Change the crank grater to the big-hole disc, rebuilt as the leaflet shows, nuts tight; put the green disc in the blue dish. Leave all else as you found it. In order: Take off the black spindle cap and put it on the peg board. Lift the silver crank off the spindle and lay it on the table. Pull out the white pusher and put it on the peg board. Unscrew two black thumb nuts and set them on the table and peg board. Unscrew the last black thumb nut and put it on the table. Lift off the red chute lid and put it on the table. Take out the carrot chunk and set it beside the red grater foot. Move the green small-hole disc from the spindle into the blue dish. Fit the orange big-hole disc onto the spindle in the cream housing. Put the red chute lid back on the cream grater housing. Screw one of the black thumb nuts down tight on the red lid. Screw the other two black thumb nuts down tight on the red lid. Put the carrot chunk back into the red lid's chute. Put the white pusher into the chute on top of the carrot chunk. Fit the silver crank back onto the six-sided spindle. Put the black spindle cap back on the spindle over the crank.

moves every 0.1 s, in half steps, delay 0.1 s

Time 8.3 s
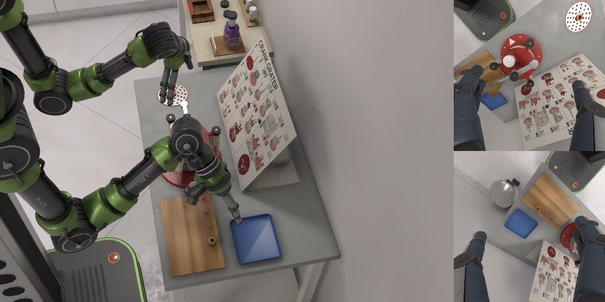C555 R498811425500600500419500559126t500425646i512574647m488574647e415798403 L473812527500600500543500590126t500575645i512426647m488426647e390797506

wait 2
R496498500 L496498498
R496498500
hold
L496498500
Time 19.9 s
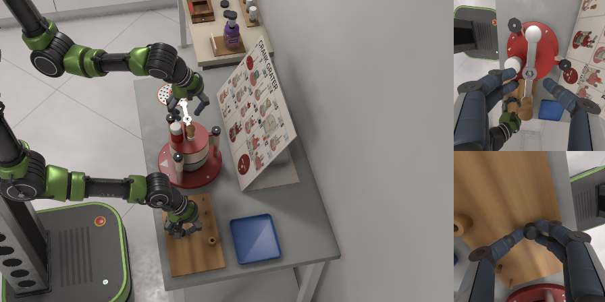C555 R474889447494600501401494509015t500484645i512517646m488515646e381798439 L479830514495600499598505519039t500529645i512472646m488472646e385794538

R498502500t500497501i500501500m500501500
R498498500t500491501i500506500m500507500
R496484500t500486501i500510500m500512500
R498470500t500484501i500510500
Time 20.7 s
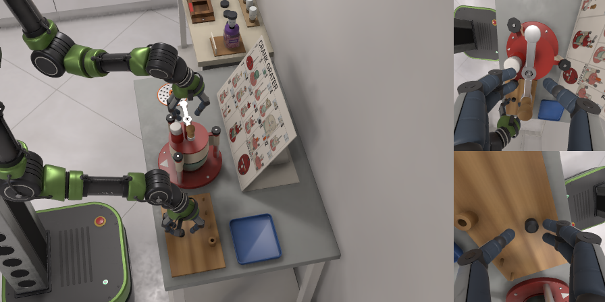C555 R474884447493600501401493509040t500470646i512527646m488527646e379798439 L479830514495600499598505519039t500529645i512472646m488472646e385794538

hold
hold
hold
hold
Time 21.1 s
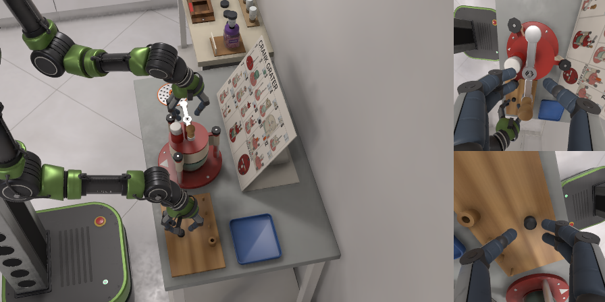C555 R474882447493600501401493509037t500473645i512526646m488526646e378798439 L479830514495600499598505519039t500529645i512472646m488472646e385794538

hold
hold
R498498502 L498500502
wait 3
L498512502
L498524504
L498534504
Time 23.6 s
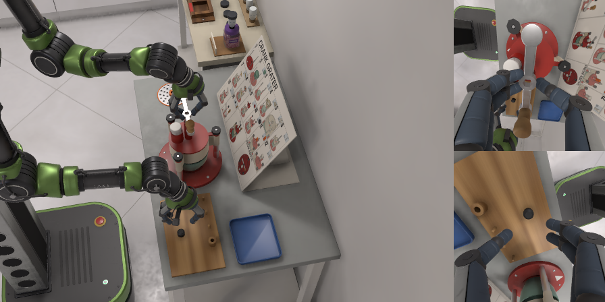C555 R474870449494600501401494509050t500466645i512533646m488533646e375798438 L479829515495600499598505519017t500517644i512483646m488483646e385795539

R473408583498530498500 L446494573500488500500
R470416603498538498500 L433526590500482500500
R472422613498540498500 L426544604500480502500
R475424619498540498500 L424554606500480500500
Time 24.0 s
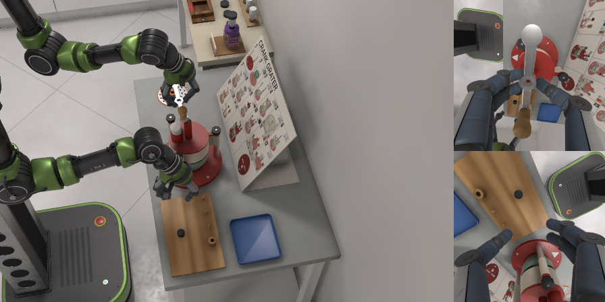C555 R470852463495600501404495526050t500466645i512533646m488533646e375798437 L470827527495600498597505526017t500517644i512483646m488483646e374797544

R481426619500538498500 L424560606500480500500m500511496
R489426622500538498500 L426568602502480500500
R495428620500538498500 L431578596502478500500
R499428620498540498500 L437592585502480500500
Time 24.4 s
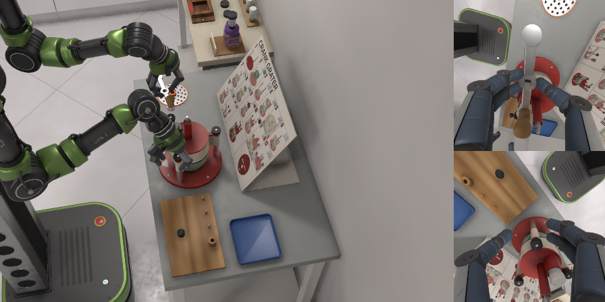C555 R467841480497600501411497545050t500466645i512533646m488533646e382798440 L460836542495600498594505535017t500517644i512484646m488483646e362798547

R505428620498538498500 L446606573
R508436613498538498500 L455618558500492500500
R511452599498538498500 L466628544
R508484579500532498500 L474634529
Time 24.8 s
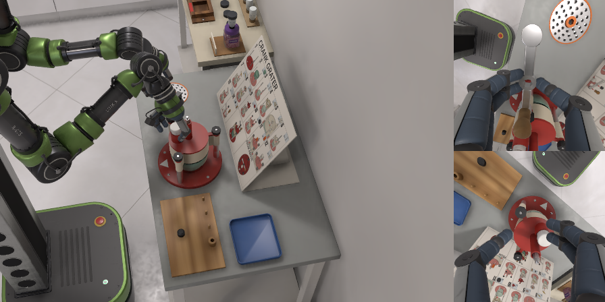C555 R468830499499600500422499563050t500466645i512533646m488533646e394796453 L451853555495600497590506543017t500517644i512484646m488483646e351798547

R507522560 L485638515
R504550540 L492634506
R503558520500502500500 L496624500
R502546508 L496600498
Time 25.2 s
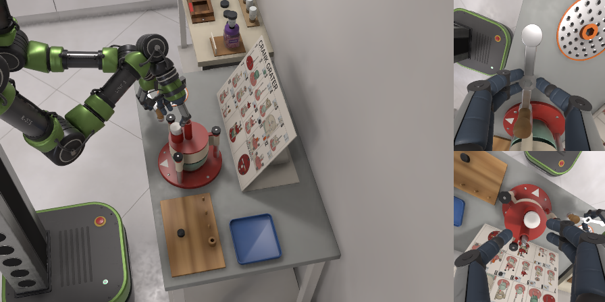C555 R470832512500600500432500573050t500466645i512533646m488533646e401793462 L448878559495600497590506544017t500517644i512484646m488483646e352798547

R500526502 L496572498
L498542498
L498520500
R496500498 Lt500494498i500505498m500506498
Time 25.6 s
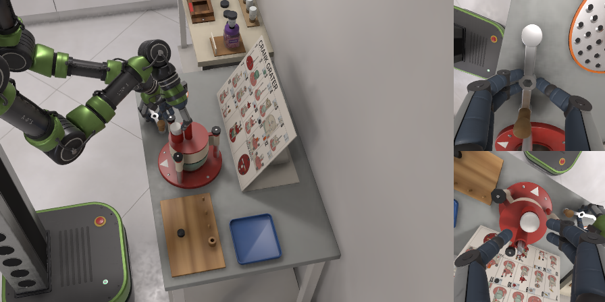C555 R470837512500600500432500574050t500466645i512533646m488533646e401793462 L447890559495600497590506544017t500517644i512484646m488483646e355798547

Lt500501500i500501500m500501500
L498492498t500502500i500499500m500499500
L498478498t500503500i500498500m500497500
L500466498t500503500i500496500m500496500
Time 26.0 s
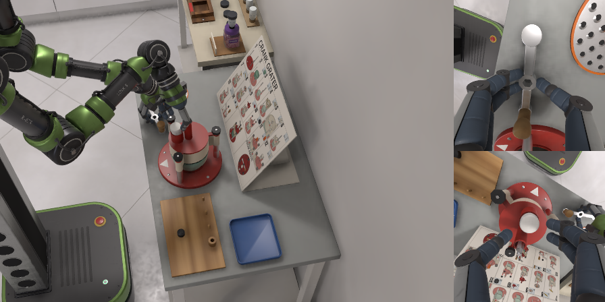C555 R470837512500600500432500574050t500466645i512533646m488533646e400793462 L447891559495600497590505544019t500519644i512482646m488482647e356798547

L500460500t500508500i500491500m500491500
L498466500t500508501
L498478498t500507501i500493500
hold
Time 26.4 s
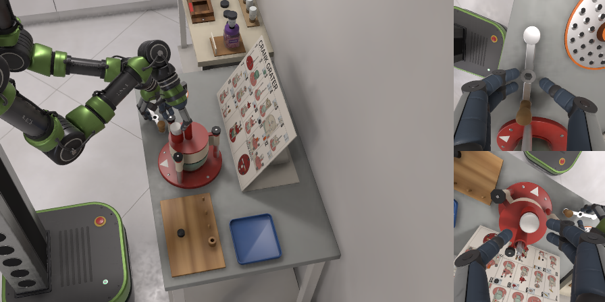C555 R470837512500600500432500574050t500466645i512533646m488533646e400793462 L448885559495600497590505544033t500525645i512476646m488475647e353798547

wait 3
L498498500
hold
R498498496
hold
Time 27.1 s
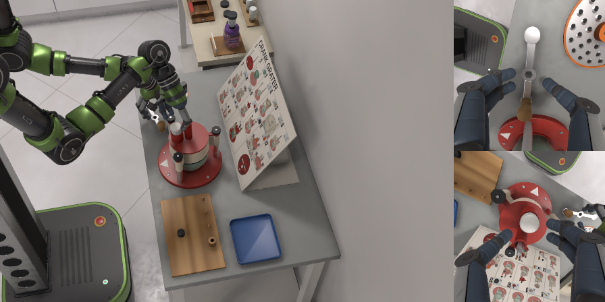C555 R470837512500600500432500574050t500466645i512533646m488533646e400793462 L447884559495600497590505544039t500529645i512472646m488472647e353798547

hold
hold
hold
R498514498
R496530498t500504500i500496500m500496500
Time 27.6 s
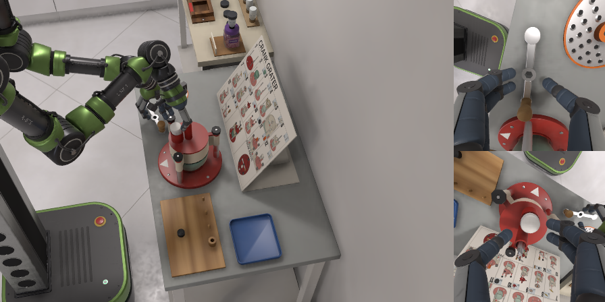C555 R470837512500600500432500574050t500466645i512533646m488533646e400793462 L447884559495600497590505544039t500529645i512472646m488472647e353798547

R496540498t500512500i500488500m500488500
R496540498t500512500
R498528498t500502500i500499500m500499500
Rt500504499i500497500m500497500
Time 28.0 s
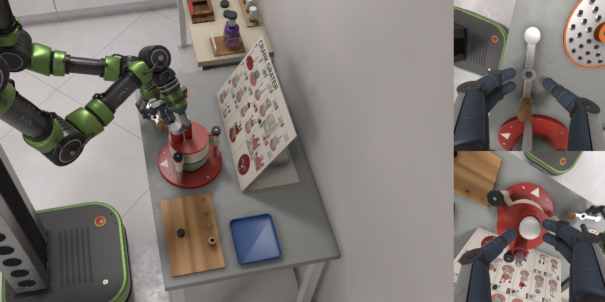C555 R470843512500600500432500574033t500475646i512525646m488525647e400793461 L447884559495600497590505544039t500529645i512472646m488472647e353798547

Rt500508498i500494499m500494499
Rt500512497i500490498m500490498
hold
Ri500492498m500493498
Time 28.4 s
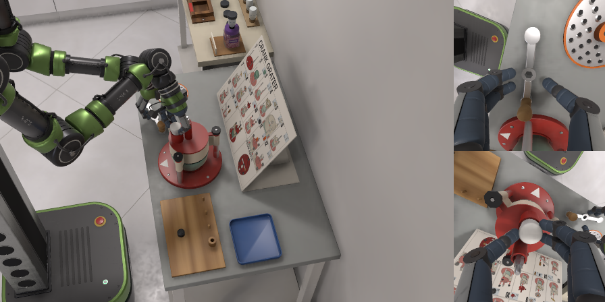C555 R470845512500600500432500574026t500479645i512522646m488522646e400793461 L447884559495600497590505544039t500529645i512472646m488472647e353798547

R498492500 L500490496t500502500i500498500m500498500
R498478500 L502476492
R498460500 L507460484502504500500
R498448498 L514450473502510498500
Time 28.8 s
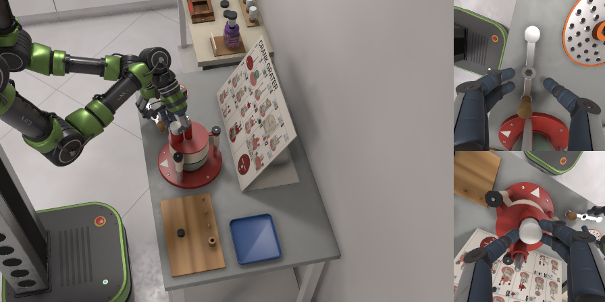C555 R470843512500600500432500574026t500479645i512522646m488522646e400793461 L448882559495600497590505544042t500530645i512471646m488471647e353798547

R496440494 L522438457502518498500
R495434486 L533424440500524496500
R491440473500494500500 L540412428500528496500
R488458461500482500500 L544404420500530496500
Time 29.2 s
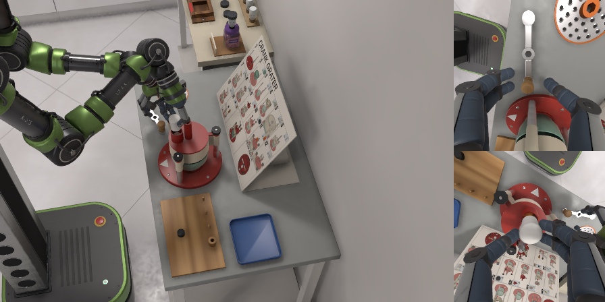C555 R469833511500600500432500573026t500479645i512522646m488522646e400793461 L452872552497600499594503535043t500530645i512470646m488470647e352798547

R485482447500468500500 L547402418500530496500
R484504433500460500500 L547402418500530496500
R484516421500456500500 L540410426500528498500
R489524415500454500500 L533424438500526498500
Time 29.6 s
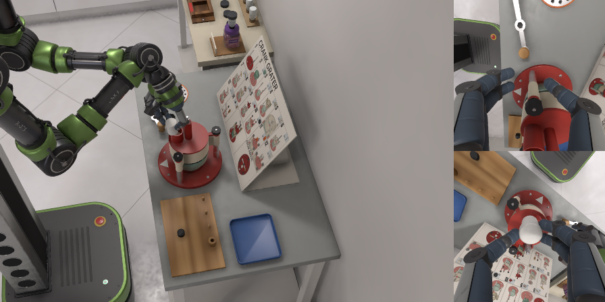C555 R467830503500600500421500561026t500479645i512522646m488522646e395796455 L460856539499600500598501518043t500530645i512470646m488470647e357798548

R497524414500452500500 L525450453500518498500
R507526414500452500500 L516480469
R517528417500452500500 L509498482
R524534421500454498500 L502504492500502500500
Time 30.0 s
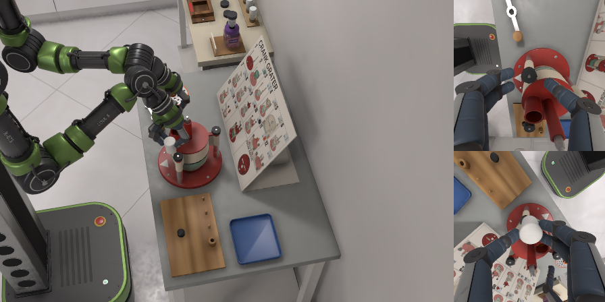C555 R467834488499600500407499537026t500479645i512522646m488522646e386798444 L464848531500600501600500509043t500530645i512470646m488470647e362798547

R528548429500456498500
R527568441500464498500
R521592455500474498500 L498500500
R514614469500484498500
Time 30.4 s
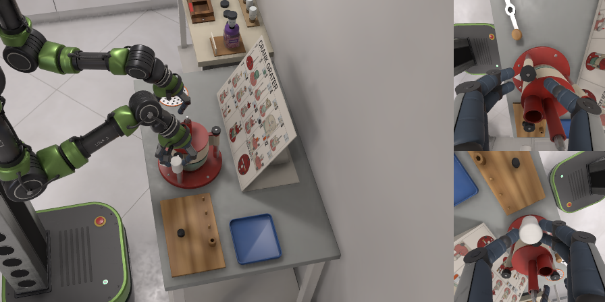C555 R472843477499600500401499514026t500479645i512522646m488522646e380798439 L465849531500600501600500508043t500530645i512470646m488470647e363798547

R505628482
R500634492
R498628498
R498616500
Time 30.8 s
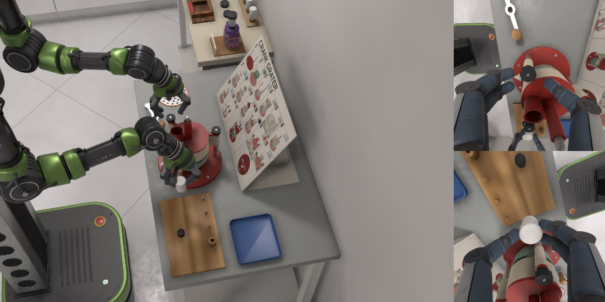C555 R473864474499600500400499509026t500479645i512522646m488522646e379798438 L465849531500600501600500508043t500530645i512470646m488470647e363798547

R498594500
R496568500
R496542500
hold
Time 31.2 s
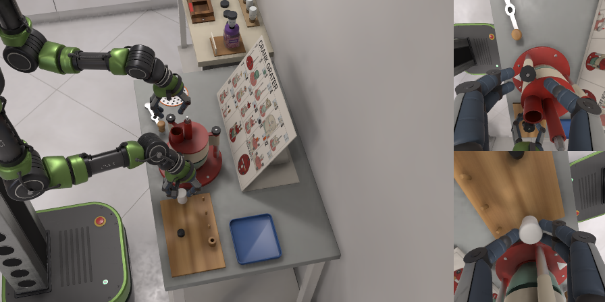C555 R473880474500600500400500509026t500479645i512522646m488522646e382798440 L465849531500600501600500508043t500530645i512470646m488470647e363798547

R498506500t500504499i500496499m500497499
Rt500499500i500499500m500499500
R498488500t500498500i500502500m500502500
R498472500t500497500i500503500m500503500
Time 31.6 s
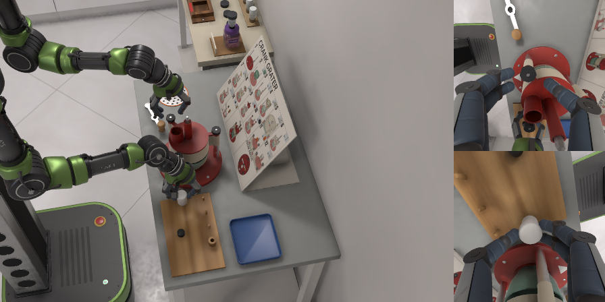C555 R473881474500600500400500509029t500477645i512522647m488522646e382798440 L465849531500600501600500508043t500530645i512470646m488470647e363798547

R498444500t500497500i500504500m500504500
R500414500t500494500i500506500m500506500
R498392500
R498382502t500496500
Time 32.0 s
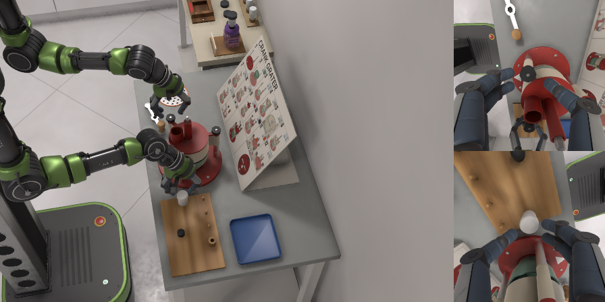C555 R474871474500600500400500509037t500473645i512527647m488527646e380798439 L465849531500600500600500508043t500530645i512470646m488470647e363798547

R498392508500504500500
R497412514500508502500
R495438520500516502500
R497458524500528500500
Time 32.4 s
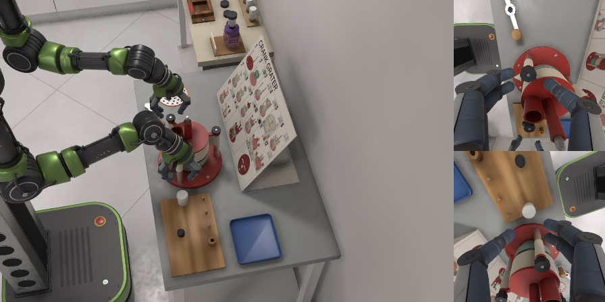C555 R473855475500600500401500512042t500470645i512529647m488529647e378798438 L465849531500600501600500508043t500530645i512470646m488470647e363798547

R497472526500538500500
R494478528500546500500
R494482528500548500500
R494484532498548500500
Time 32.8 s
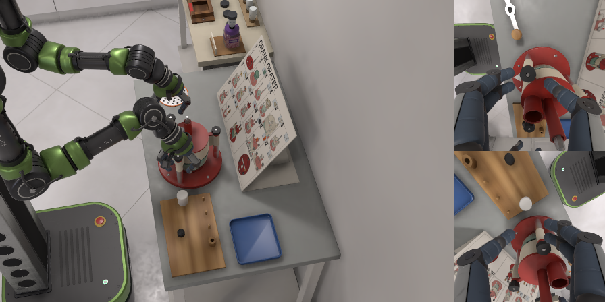C555 R473850480500600501405500532042t500470645i512529647m488529647e382798440 L465849531500600501600500508043t500530645i512470646m488470647e363798547

R494488534498546500500
R496488536500546500500
R494490536500546502500
R496488536500548502500
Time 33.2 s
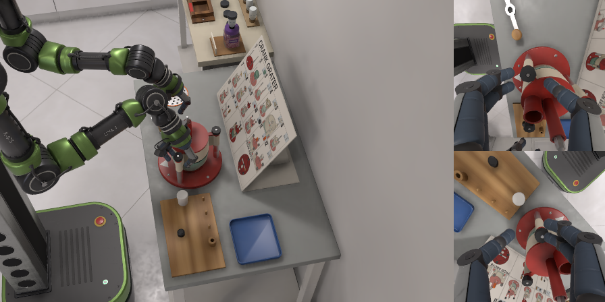C555 R472848485500600500417500556042t500470645i512529647m488529647e387798444 L465849531500600501600500508043t500530645i512470646m488470647e363798547

R494490532500548502500
R495492526500548500500
R495500522500538500500
R497512520500524500500
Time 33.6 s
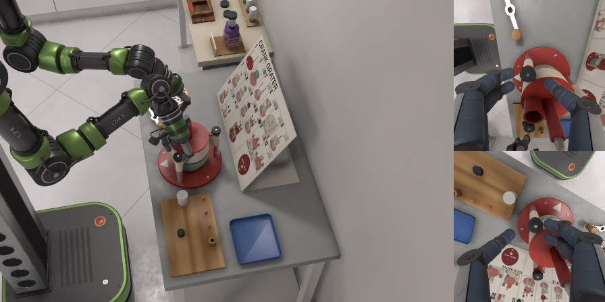C555 R472847490500600500436500577042t500470645i512529647m488529647e393797449 L465849531500600500600500508043t500530645i512470646m488470647e363798547

R497516514
R498512508500504500500
hold
hold
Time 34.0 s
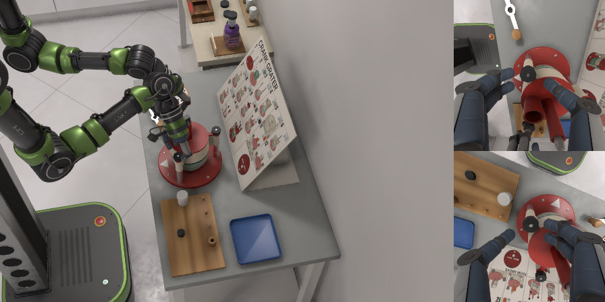C555 R471849493500600500442500581042t500470645i512529647m488529647e395796452 L465849531500600500600500508043t500530645i512470646m488470647e362798547

hold
hold
hold
L500500498
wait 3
R498512500 L496512498
R498526502 L496524498
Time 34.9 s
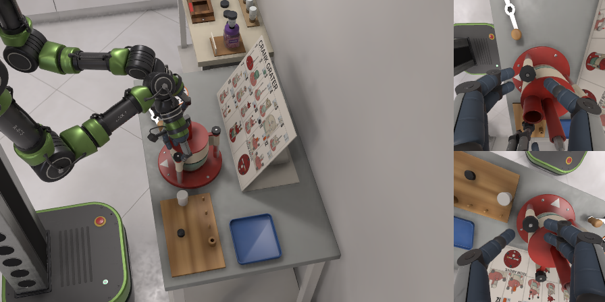C555 R471849493500600500442500581042t500470645i512529647m488529647e395796452 L465849531500600500600500508043t500530645i512470646m488470647e363798547

R498536502 L496536498
R498536500t500503500i500496500m500496500 L498536500t500496500i500504500m500504500
R498528500t500511500i500488500m500488500 L498528500t500488500i500511500m500512500
L498516500t500488500i500511500m500512500
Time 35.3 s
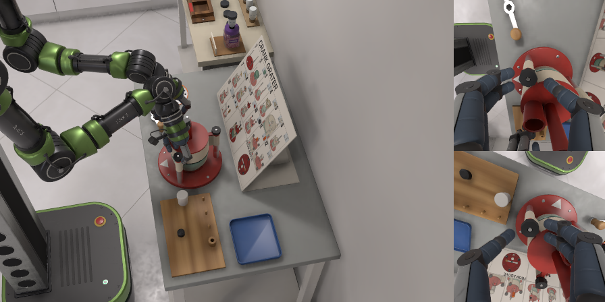C555 R471854493500600500442500581042t500470645i512529647m488529647e395796452 L465854530500600501600500508042t500530645i512471646m488471647e362798547

Rt500502500i500499500m500499500 Lt500493500i500507500m500507500
R498502498t500508498i500493498m500493498 Lt500492497i500506498m500507498
Rt500517493i500486495m500487495 Lt500482492i500514495m500514495
R498500498500496500500t500520492i500483495m500483495 Lt500473486i500521492m500521491
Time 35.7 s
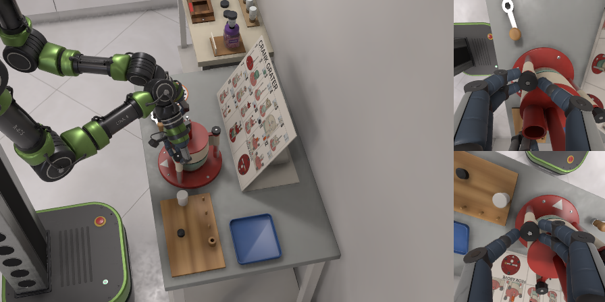C555 R471856493500600500442500581026t500478645i512521646m488521646e395796452 L465856530500600500600500508023t500520645i512479646m488481647e362798547

R498498500500474500500t500514495i500488496m500489497 Lt500475487
R498498500500448500500t500516494i500486495m500488496 L498498500498496500500t500475488i500521492
R498498500500420500500t500518492i500484494m500486495 L496498500500474500500m500520492
R498498500500402500500 L496498500500448500500t500475488i500522492
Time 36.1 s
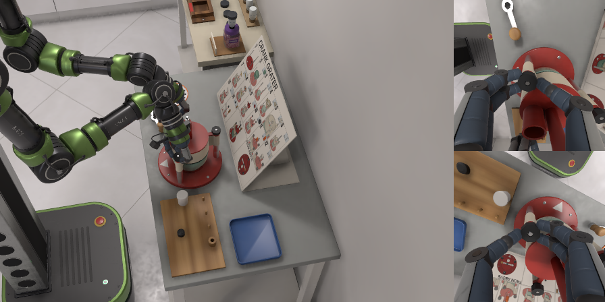C555 R471856493499600500433500574019t500482644i512518646m488517646e394797451 L465856530500600500600500508019t500517644i512481646m488483646e362798547

R498498500500390498500t500519492i500483494m500485495 L496498500500418500500
R496498498500388498500t500521491i500481493m500483494 L496498500500400498500
R496498498502396498500t500523489i500479492m500481492 L496498500500388498500
R498498498502410498500t500525488i500479491m500481492 L498498498502386498500
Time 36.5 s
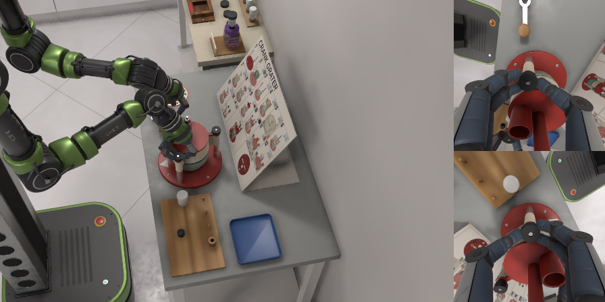C555 R471856493499600500403499525018t500482644i512518646m488517646e387798444 L465856531499600499590501544019t500518644i512481646m488483646e366798546

R498498498500440498500t500524489i500480492 L498498498502394500500t500476488i500520492m500518492
R498498498500468498500 L498498498502410500500
R498498498500488498500t500523489m500482492 L498498498502440500500
L498498498502468500500
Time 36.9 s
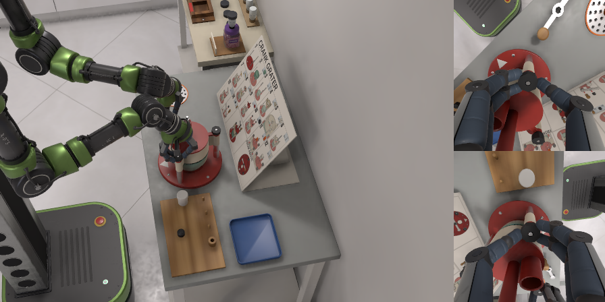C555 R471856493499600500401499485018t500482644i512518646m488516646e383798441 L465856531500600499549500587019t500518644i512481646m488483646e374797543

hold
L498498496
hold
hold
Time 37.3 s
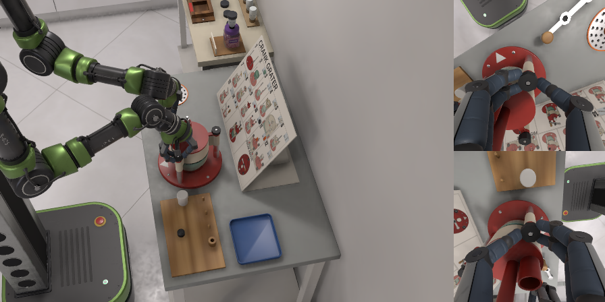C555 R471856493500600500401500483018t500482644i512518646m488516646e383798441 L464856531500600500537500593019t500518644i512481646m488483646e376797542

Rt500512496i500490497m500491497 Lt500487495i500510497m500509497
R498496496500502500500t500499500i500499500m500499500 L498496496500504500500t500499500i500500501m500500501
R498496496500510500500t500498500i500501500m500501500 L498496496500522500500t500501500i500499500m500498500
R498498496500518500500t500498500i500503500m500502500 L498496496500546500500t500502500i500497500m500497500
R500498498500528500500t500497500i500504500m500503500 L498498498500572500500t500502499i500496499m500496499
R498498498500534500500m500503500 L498498498500588500500t500502500m500496500
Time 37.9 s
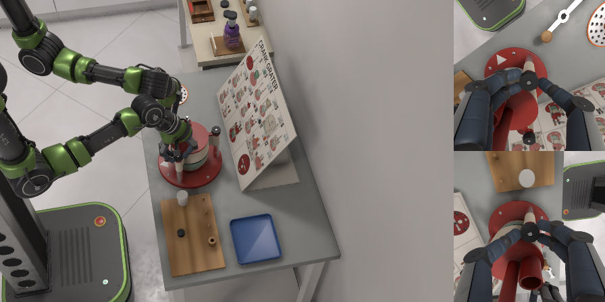C555 R471856493500600500401500487023t500479644i512520646m488519646e383798441 L464856531500600500546500589023t500521645i512480646m488482646e375797542

R498498500500536500500i500503500m500503500 L498500500500590498500t500502500i500498500
R494498496500532500500t500501499i500500499m500501499 L496498496500580498500t500500499i500501500m500501500
R475500481500522500500t500502500 L492498471498554498500t500499499i500501500m500501500
R460500468t500500501i500501500m500501500 L483500451t500499500i500501500m500499500
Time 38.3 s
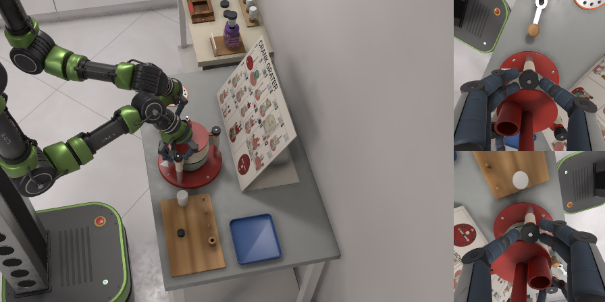C555 R471856493499600500400499508028t500477644i512522646m488522646e384798442 L464856530499600501585500553028t500523644i512477646m488479646e366798545

R467502480t500499501i500501501 L484500463m500499500
R486500505 L484500497t500497500
R502500530t500503499 L482500527500500500500
R504500544t500504499 L478500543t500495499
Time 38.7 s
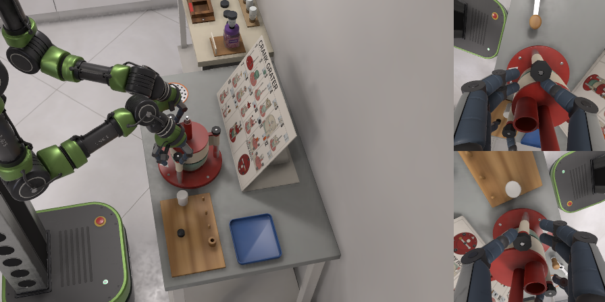C555 R467856490500600500401500511032t500474646i512523646m488522646e381798440 L463856525500600500589500546030t500526645i512478646m488478646e365798545

R497498554t500505499 L467502548t500494499
R491498556t500507499 L461502550t500490498
R520498543t500508498 L489502553t500487497
R553498519t500509498 L529500550t500486497
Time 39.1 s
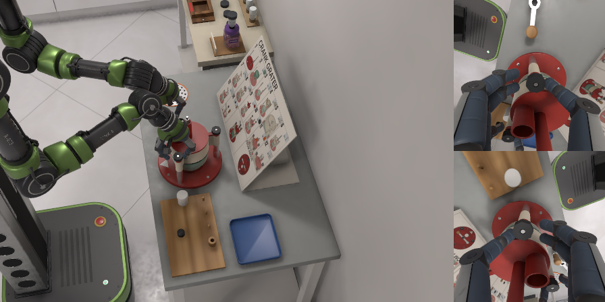C555 R469856496499600500401500512034t500472646i512523647m488522646e385798443 L461856531500600500589500546034t500529646i512478646m488478646e361798547

R557498489t500504499 L551498523t500491497
R534500464t500498501m500501501 L547500489t500502501i500499501m500499501
R507500450t500496501 L534500460t500507502
R497500440t500496501 L531498448
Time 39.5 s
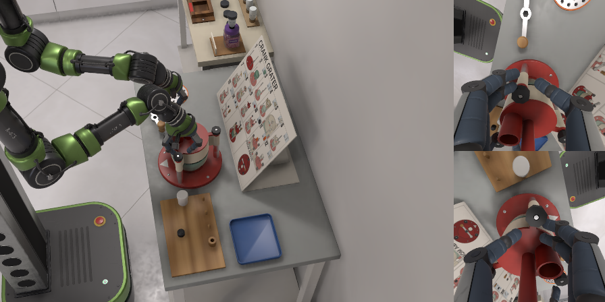C555 R475856498499600500401499511030t500480644i512530648m488523646e390797447 L464856537499600500589501546025t500517643i512477646m488472647e365798546

R499502438i500489498 L533500446m500512498
R497502442i500488497 L531498450m500513497
R468502462i500490497m500491498 L495498450i500508498m500510497
R439502489i500498499m500487497 L454500455i500512498m500502500
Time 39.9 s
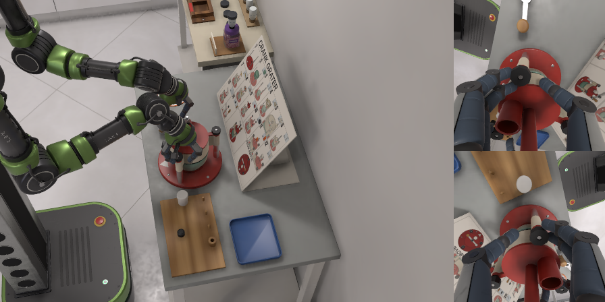C555 R474855489499600500401499512036t500476645i512524646m488534648e386798443 L469856529499600500589501546034t500523645i512467648m488477646e371798544

R445500517i500502501m500488497 L443500485i500511498m500498501
R470496534m500497499 L455498516t500501500i500502499m500496501
R496496544m500501501 L472496539i500499500
R503498548m500503501 L478500543
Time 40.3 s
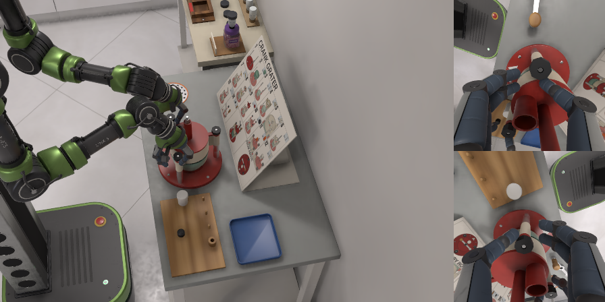C555 R467856489500600500401500511029t500475645i512522646m488521645e381798440 L463856525500600500589500547028t500524645i512479646m488478646e366798545

R499498554 L469502546t500498500i500498501
R493498554i500501500 L466502544t500494499
R522498539t500506499 L493502550t500492499
R555498517t500507499 L533498550t500491498
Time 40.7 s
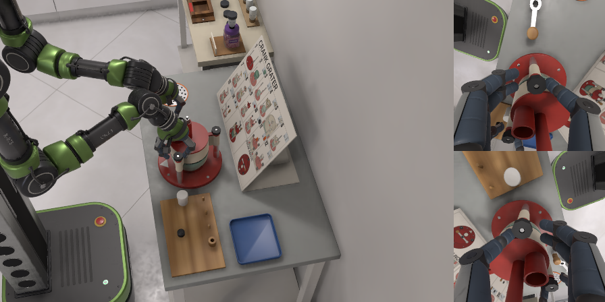C555 R469856498499600500401499511034t500472646i512523646m488523646e386798444 L460856532500600500589500546036t500529646i512476647m488477646e360798547

R557498489t500503499 L551498523t500495499
R534500464t500499500 L547500489t500500501
R507500450 L534500460t500502501m500501500
R495500440i500493499 L531498448
